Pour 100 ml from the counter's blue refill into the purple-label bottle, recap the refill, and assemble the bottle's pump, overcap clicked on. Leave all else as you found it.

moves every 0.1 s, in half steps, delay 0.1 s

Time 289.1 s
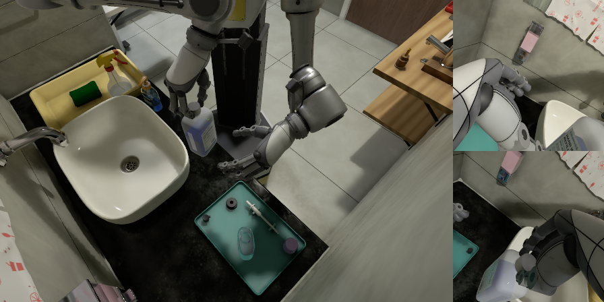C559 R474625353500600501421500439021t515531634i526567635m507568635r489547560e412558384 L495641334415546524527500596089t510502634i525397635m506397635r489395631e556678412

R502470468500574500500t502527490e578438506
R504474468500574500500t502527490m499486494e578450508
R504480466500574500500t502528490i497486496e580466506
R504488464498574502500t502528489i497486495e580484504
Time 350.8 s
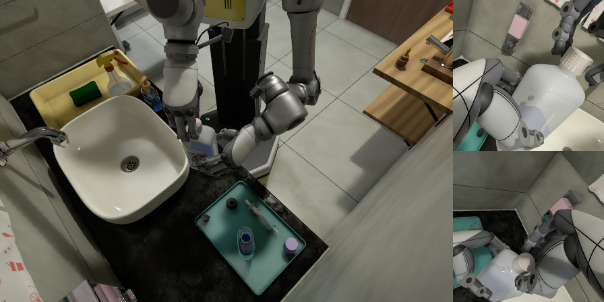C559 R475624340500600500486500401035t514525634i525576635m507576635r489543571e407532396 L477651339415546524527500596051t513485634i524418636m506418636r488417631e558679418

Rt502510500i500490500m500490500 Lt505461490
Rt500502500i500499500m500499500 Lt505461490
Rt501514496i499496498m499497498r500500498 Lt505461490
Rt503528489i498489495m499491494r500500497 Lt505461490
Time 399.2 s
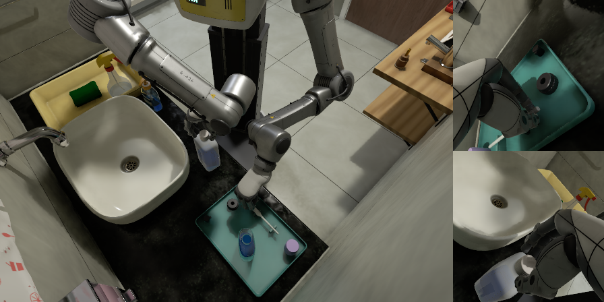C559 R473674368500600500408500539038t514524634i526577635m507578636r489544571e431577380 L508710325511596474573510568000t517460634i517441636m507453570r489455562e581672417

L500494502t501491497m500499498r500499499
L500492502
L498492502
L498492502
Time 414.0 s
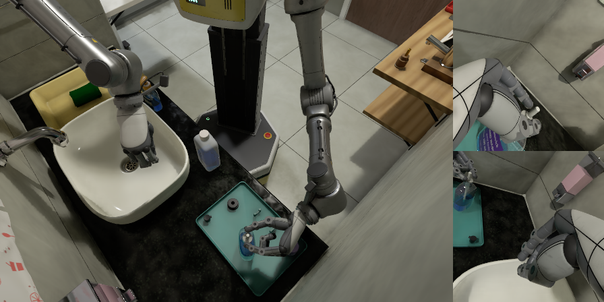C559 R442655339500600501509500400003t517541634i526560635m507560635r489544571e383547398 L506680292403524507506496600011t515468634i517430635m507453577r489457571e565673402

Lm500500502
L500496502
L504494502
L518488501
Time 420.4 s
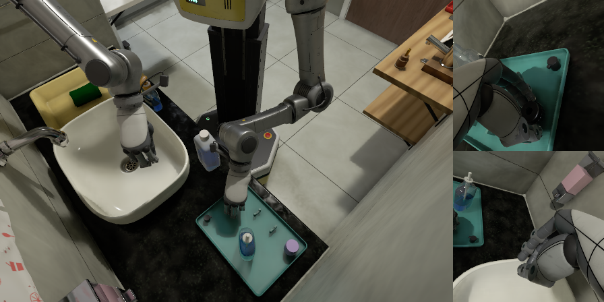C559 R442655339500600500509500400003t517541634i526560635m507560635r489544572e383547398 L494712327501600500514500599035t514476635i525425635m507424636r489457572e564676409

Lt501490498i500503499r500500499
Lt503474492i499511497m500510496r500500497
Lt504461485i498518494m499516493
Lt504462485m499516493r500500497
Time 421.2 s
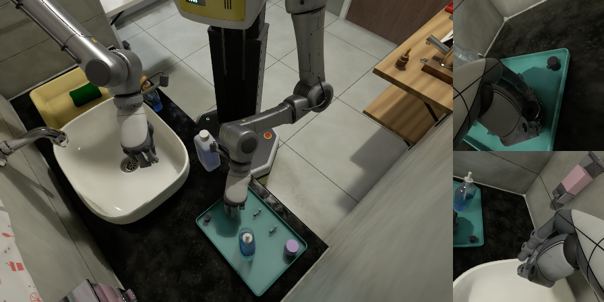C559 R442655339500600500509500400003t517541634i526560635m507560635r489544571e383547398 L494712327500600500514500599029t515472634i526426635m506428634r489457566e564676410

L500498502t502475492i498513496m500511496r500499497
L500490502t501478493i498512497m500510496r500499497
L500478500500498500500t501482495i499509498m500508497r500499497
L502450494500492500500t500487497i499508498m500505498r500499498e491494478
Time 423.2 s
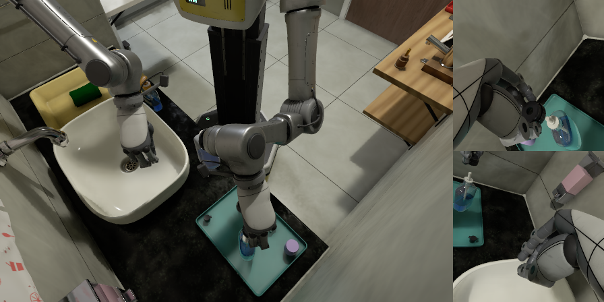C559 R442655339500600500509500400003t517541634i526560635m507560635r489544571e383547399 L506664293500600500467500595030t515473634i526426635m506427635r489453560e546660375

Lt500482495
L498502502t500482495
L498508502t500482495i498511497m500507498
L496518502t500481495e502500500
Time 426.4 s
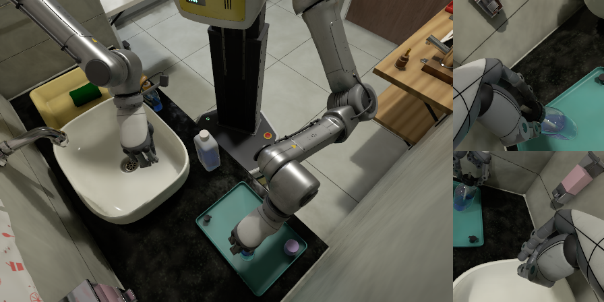C559 R442655339500600500509500400003t517541634i526560635m507560635r489544572e383547398 L505682292501600499585500553029t515472634i526427635m507428635r489453560e579646372

L502504504502576502500t499474492m499510497
L500504504502540502500t499474492i497515496
Lt499473492
Lt499473492m500510497
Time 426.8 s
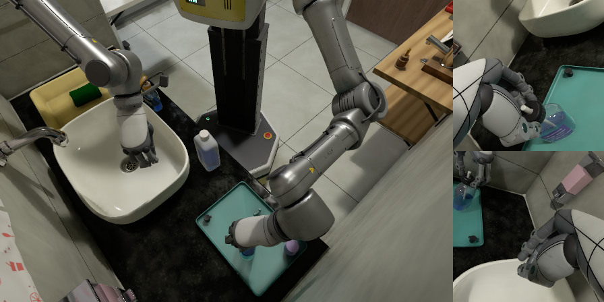C559 R442655339500600501509500400003t517541634i526560635m507560635r489544572e383547398 L505682292499600499600501505029t515472634i526427635m507428635r489453560e577638364

Lt499473491i498516495
L500502504t499486496i499508498m500505498
L500498504t500500499i500501500m500501500
Lt500501500i500499500m500499500
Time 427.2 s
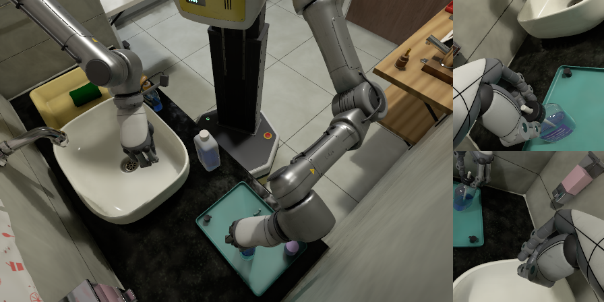C559 R442655339500600500509500400003t517541634i526560635m507560635r489544571e383547399 L505682292499600500600501504030t515473634i526426635m507427635r489453560e577637364

L500498504
Lt500499500i500499500m500499500
Lt500501500i500499500m500499500
L498498504500492498500t499504500i499495500m500495500
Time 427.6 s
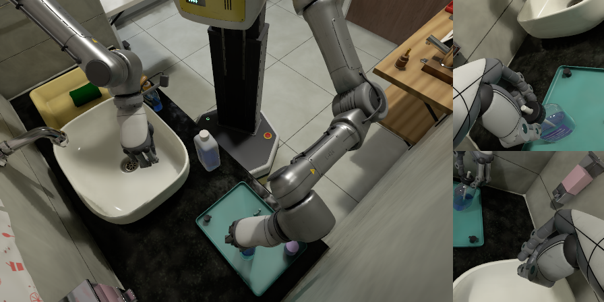C559 R442655339500600501509500400003t517541634i526560635m507560635r489544571e383547399 L505682292499600500600501504033t514475634i526424635m507426635r489453560e577637364

L498498508500478498500t499505500i499494500m500494500r500502505
L499498510500452500500t500503500i499496500r500503507
L500496508500422500500i500499500m500499500r500502508
L498498504500404500500t500499500i500502500r500501506e499558550
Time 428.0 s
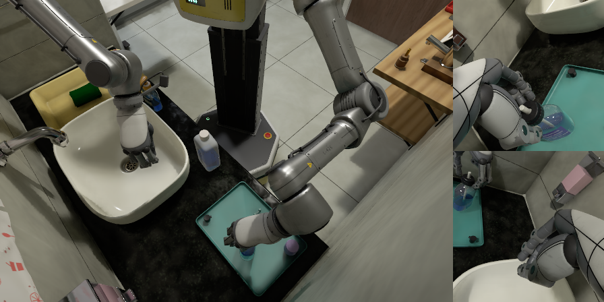C559 R442655339500600501509501400003t517541634i526560635m507560635r489544571e383547399 L505682293500600500598500522043t514479634i525419635m507420635r489455564e579640367

L496498504498396500500
L496498502496394500500r500500502
L498498502496396498500r500500501
L498498502498396498500
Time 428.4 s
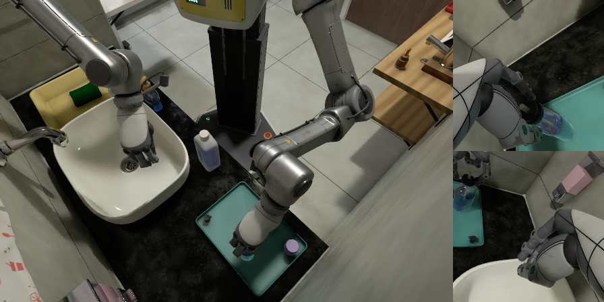C559 R442655339500600500509500400003t517541634i526560635m507560635r489544571e383547399 L505682293500600501559499581041t514478634i525421635m507421635r489456570e576652377

L498498502498396498500
L496498502498394498500
L496498504500394496500
L496498504500396496500
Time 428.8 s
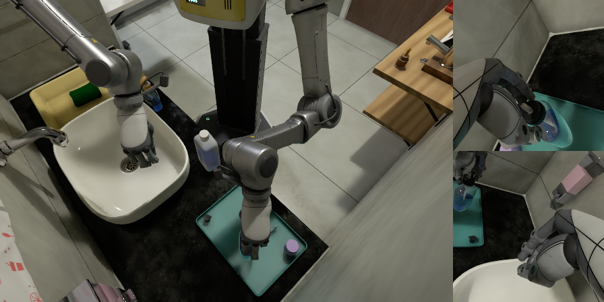C559 R442655339500600501509501400003t517541634i526560635m507560635r489544571e383547398 L505682293498600500488500599041t514478634i525421635m507421635r489456571e557662380

L498498502500396496500
L498498502500396496500
L498494500500394496500e363464477
L498496504500418496500e368464489
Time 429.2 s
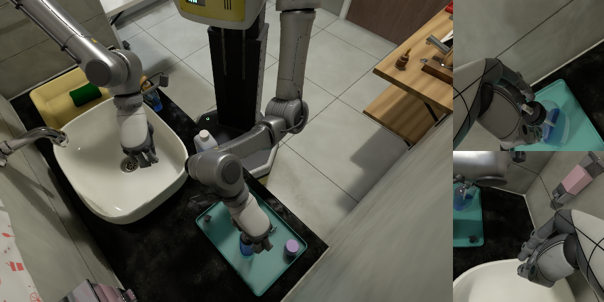C559 R442655339500600501509500400003t517541634i526560635m507560635r489544571e384547398 L505682293498600500423499564041t514478634i525421635m507421635r489456571e533662377

L496498508502458496500
L498500506
hold
hold
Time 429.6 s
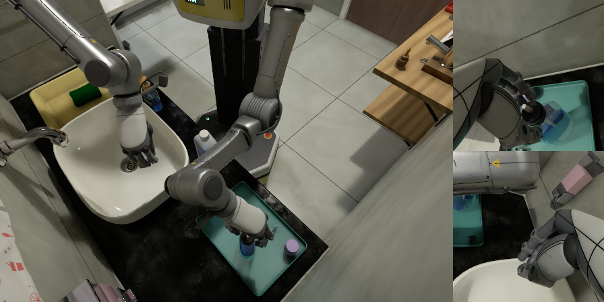C559 R442655339500600501509500400003t517541634i526560635m507560635r489544571e383547398 L504682293500600500405500531041t514478634i525421635m507421635r489456571e517658376

hold
Lt500499500i500501500m500501500
Lt501495500i500504500m500505500
Lt501492500i500508500m500508500
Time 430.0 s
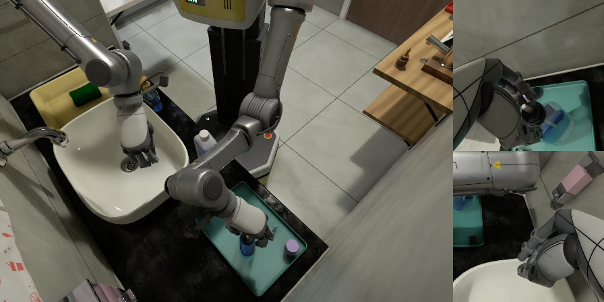C559 R442655339500600500509500400003t517541634i526560635m507560635r489544571e383547398 L504682293500600500405500531040t514478634i525421635m507421635r489456571e517657376

Lt501496500i500504500m500504500
Lt500501500i500499500m500504500
Lt501491498i500503499m500503499
Lt503473492i499513497m500511496r500500498
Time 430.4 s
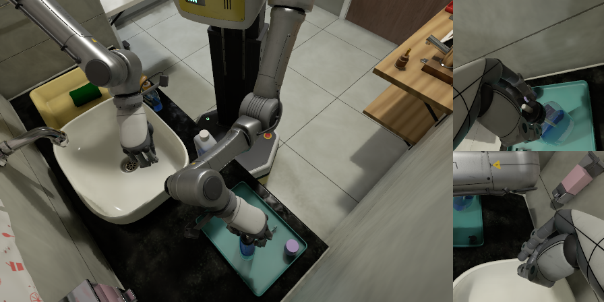C559 R442655339500600500509500400003t517541634i526560635m507560635r489544571e383547398 L504682293500600500405500531033t514475634i526425635m507426635r489456571e517657376

Lt505460484i498520494m499517492r500500497
Lt503469489i498516495m499514494r500500497
Lt503470489i497518495m500515494r500500497
Lt503471490r500500497
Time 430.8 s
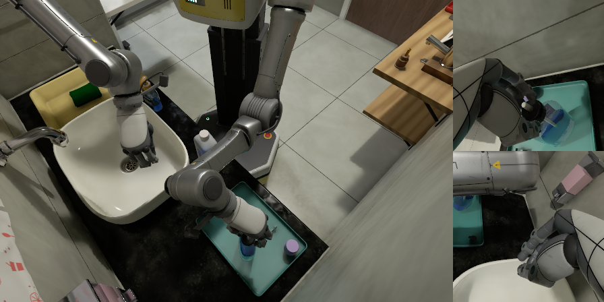C559 R442655339500600500509500400003t517541634i526560635m507560635r489544571e383547398 L505682293500600500405500531028t515471633i526425635m506428634r489456568e517657376

Lt503471490i497517495m500514495r500500497
Lt502473491i498516496m499513496r500500497
L500502502t502474492i498515496m499512496r500499497
L500506502500502500500t502476493m500511496r500499497
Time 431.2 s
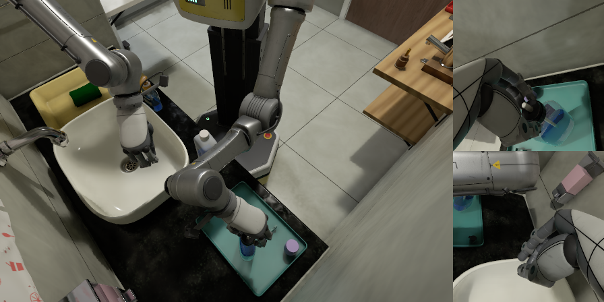C559 R442655339500600500509500400003t517541634i526560635m507560635r489544572e383547398 L504682293500600500405500531028t515471634i526425635m506428635r489456564e517657376

L500510504500516500500t502476492
L502514502500534500500t502473491m500512495r500499498
L502514500500564500500t503470490i498516496m500513495
L502512500502590500500t503466487i497518494m499515494r499499499
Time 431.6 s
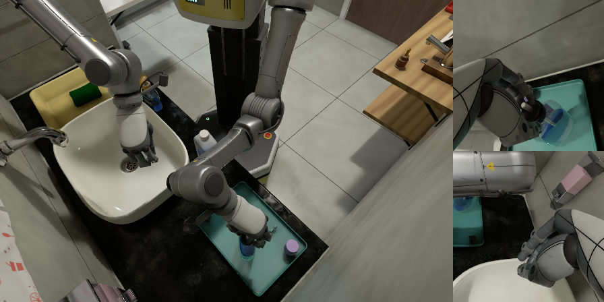C559 R442655339500600500509500400003t517541634i526560635m507560635r489544572e383547398 L504682293500600500411501547028t515472634i526426635m507429634r489455561e523661379

L502512502502602500500t504464486i497519494r499499499
L502512502502606502500t504464486
L502512504502606502500t504463486i498520494m500516494e609518520
L502512504500606502500t503463486e614504510
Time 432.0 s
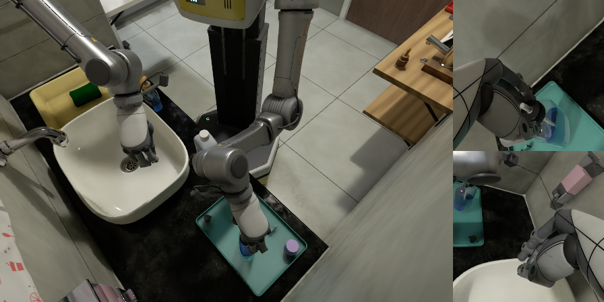C559 R442655339500600500509500400003t517541634i526560635m507560635r489544572e384547398 L504682293501600500456500590028t515471633i525426635m505429634r488454560e537666384

L500512504502606502500t503465486m501515494e610488500
L500512504502606502500t503466488i497519495m501514495
L500512506502606502500t502468488i497518495m500513495
L502512506502606504500t502469489
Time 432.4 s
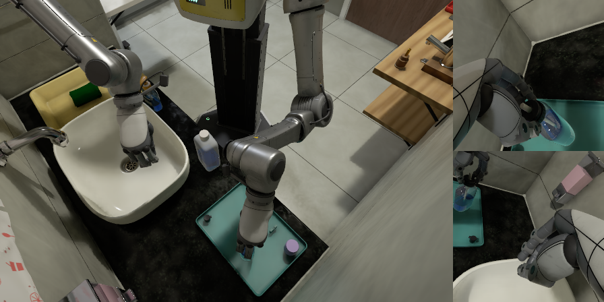C559 R442655339500600500509500400003t517541634i526560635m507560635r489544572e383547398 L504683292502600499530500596028t515471634i526426635m507429634r488454560e559664383

L502514506504606502500t502470489i498517495
L502514504504606502500t502470490m500512496e541434446
L502514504504606502500t502470490e513436441
L502512506504598502500t502469489e491440439
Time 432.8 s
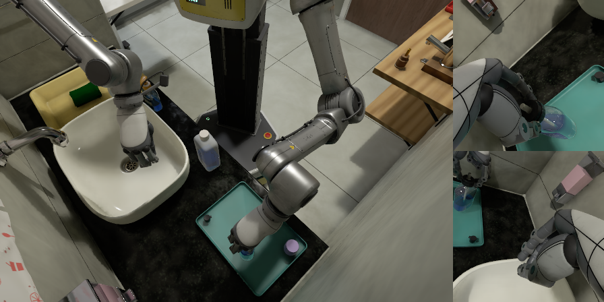C559 R442655339500600500509500400003t517541634i526560635m507560635r489544572e383547398 L504683292501600499591500540028t515472634i526426635m506429634r488454560e574648371

L502512506504562502500t502469489
L502512506502526502500t502469489
L502510508502506500500t502469489i498517495
Lt502469489m501513495
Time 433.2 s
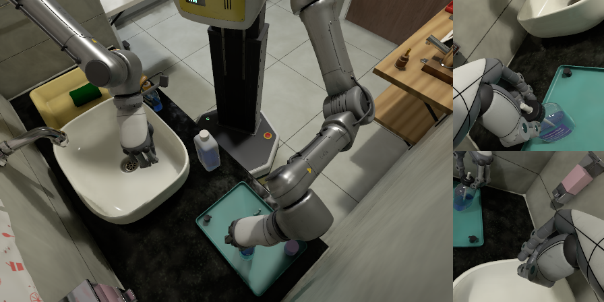C559 R442655339500600500509500400003t517541634i526560635m507560635r489544572e383547398 L504683292499600499600501504028t515472634i526426635m506429634r488454560e573643366

Lt501469489
L500510504t500481495i498511498m500508498
L500502504t500497500i499502500m499502500
L502496506t500501500i500499500m499500500
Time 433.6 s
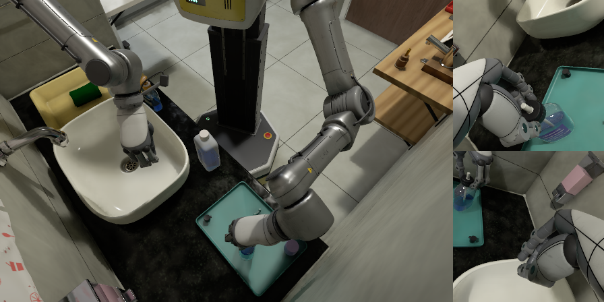C559 R442655339500600500509500400003t517541634i526560635m507560635r489544572e383547398 L504682292499600499600501504029t515472634i526426635m507428634r488454560e573643366

Lm500499500
L500498504i500499500
Lt500500499i500499500m500499500
L498498504500494498500t500503500i500496500m500496500
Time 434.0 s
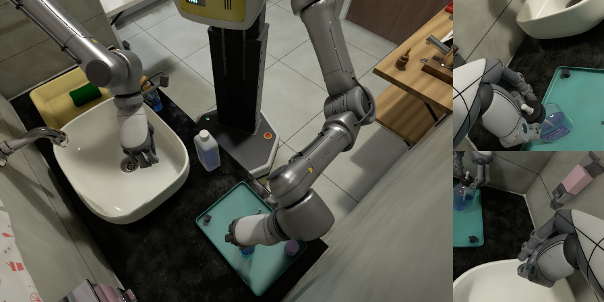C559 R442655339500600501509501400003t517541634i526560635m507560635r489544572e383547399 L505682293500600500600500504033t514474634i526424635m506427635r488454560e573643366

L498498506500480500500t499505500i500494500m500494500r500502504
L498498508500458500500t499504500i500496500m500494500r501503507
L500498508500428500500t500501500i500499500m501497500r501503507
L500498506498406498500i500502500r500501506e493560554
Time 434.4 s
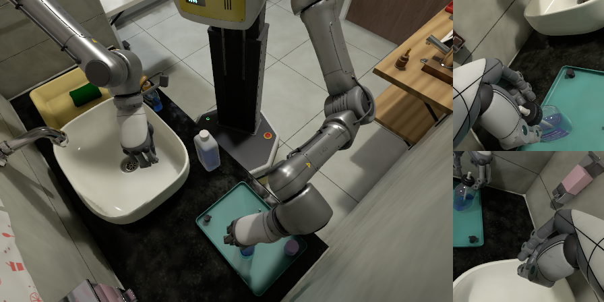C559 R442655339500600501509501400003t517541634i526560635m507560635r489544572e383547399 L505682293500600501597500526043t514479634i526419635m506420635r489456565e575648371

L498498504498398500500r500500505
L494498502498396500500
L496498502498396498500
L498498502498396498500
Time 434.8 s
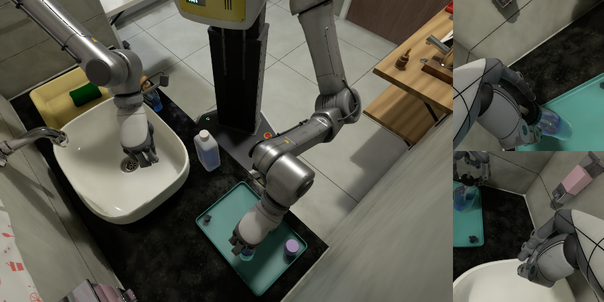C559 R442655339500600500509500400003t517541634i526560635m507560635r489544571e383547399 L505682293499600501555499584041t514478634i526421635m507420635r489457571e567661381

L498498502498394498500
L496498504498394498500
L496498504500396496500
L496498504500396496500
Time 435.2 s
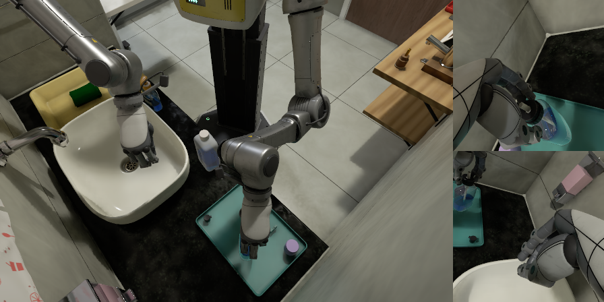C559 R442655339500600501509500400003t517541634i526560635m507560635r489544572e384547399 L505682293498600500482499598041t514478634i526421635m507420635r489457571e546667384

L496498502500396496500
L498498502500396496500
L498498502500396496500
L498496504502412496500
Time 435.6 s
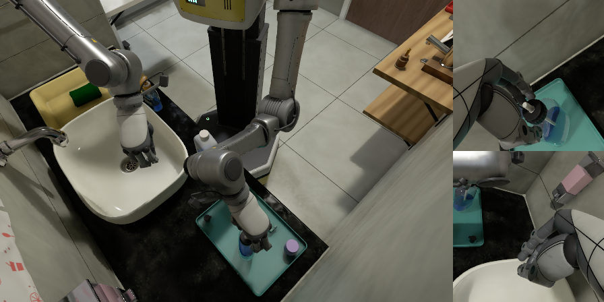C559 R442655339500600500509500400003t517541634i526560635m507560635r489544572e384547399 L505682293498600500419499559041t514478634i526421635m507420635r489457571e523662380

L496496504502450496500
hold
hold
L502498504
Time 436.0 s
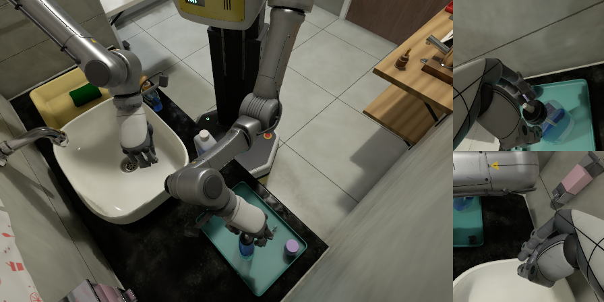C559 R442655339500600501509500400003t517541634i526560635m507560635r489544572e383547399 L504682293500600500405500531041t514478634i526421635m507420635r489457571e517658377

Lt500499500i500502500m500502500
Lt501495500i500505500m500505500
Lt501492500m500508500
Lt501495500i500505500m500504500
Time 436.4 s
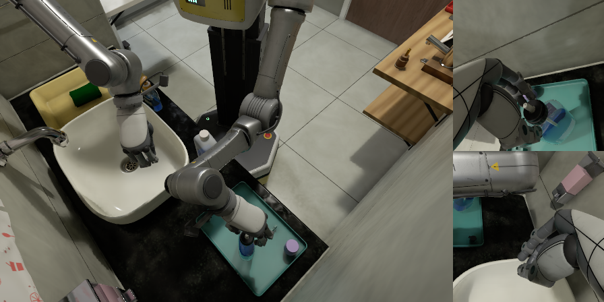C559 R442655339500600500509500400003t517541634i526560635m507560635r489544571e383547399 L504682294500600500405500531035t514475634i526424635m507423635r489457571e517658377

Lt500502500i499500500m500504500
Lt500497499i499503499m500501500
Lt502478494i498511497m499509497r500500498
Lt504462486i498519494m499516493r500500497
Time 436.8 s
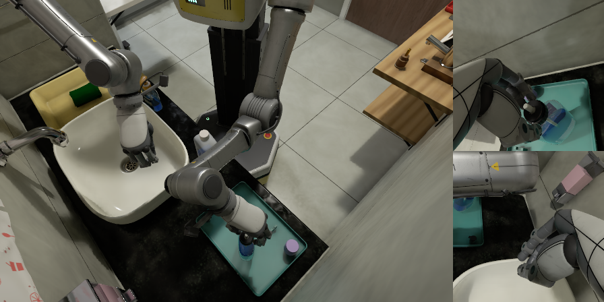C559 R442655339500600500509500400003t517541634i526560635m507560635r489544572e383547399 L504682294500600500405500531031t515474634i525424635m507428635r489457571e517658377

Lt505457481i497523492m499519491r500500497
Lt503465486i498521494m500514494r500500497
Lt502473491i498519495m500510497r500500497
Lt502475491m500509496r500500497
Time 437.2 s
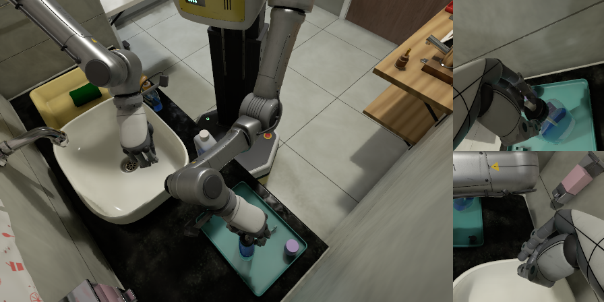C559 R442655339500600500509500400003t517541634i526560635m507560635r489544571e383547399 L504682294500600500405500531025t515469633i526424635m506432633r489457567e517658377

L500500502t501477493i497517496m500507498r500499497
L500504502t501480494i497515496m500505498r500499497
L500508502500506500500t501481494r500499497
L500512502500520500500t501480494r500499497
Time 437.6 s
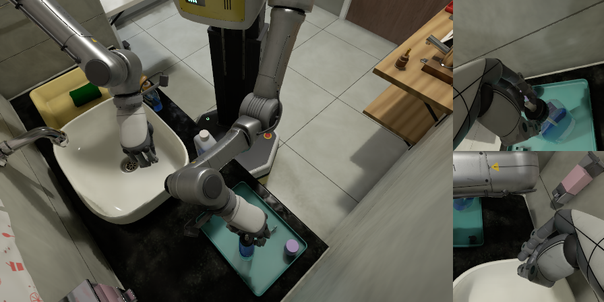C559 R442655339500600500509500400003t517541634i526560635m507560635r489544572e383547399 L504682294500600500405500531026t515470633i527424635m507432634r489456564e517658377

L502514500500542500500t501478493i497516496m500506498
L502514500500572502500t502473491i497518495m500508497r500499499
L500514500502594502500t502470490i497519495m500509497r500498499
L502514502502604500500t502469488i497520494m500510496
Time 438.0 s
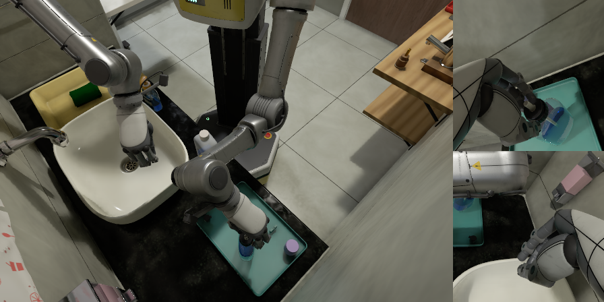C559 R442655339500600500509500400003t517541634i526560635m507560635r489544572e384547398 L504683294500600500418501558025t515470633i526425635m506432633r489455561e524663381

L502514502502606500500t502469488
L500514504502606502500t502470489m500509497
L500512504502606502500t501471489e610498508
L500514504502606502500t501472490m500508497e612484498
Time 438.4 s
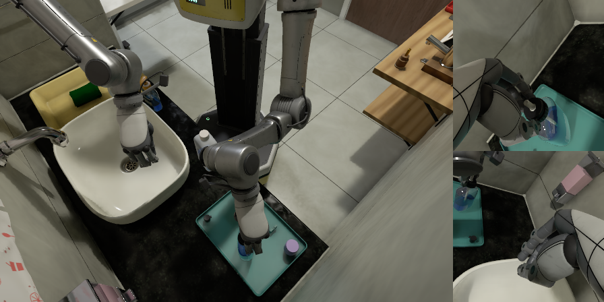C559 R442655339500600500509500400003t517541634i526560635m507560635r489544571e383547398 L504683293501600500488500599025t515469633i526424635m506433633r489453560e549667385

L502514506502606502500t501473491i498520495
L502514506504606504500t500474491i498519495m500507498
L502514506504606502500t500475491
L502514506504606502500t500476492m500506498
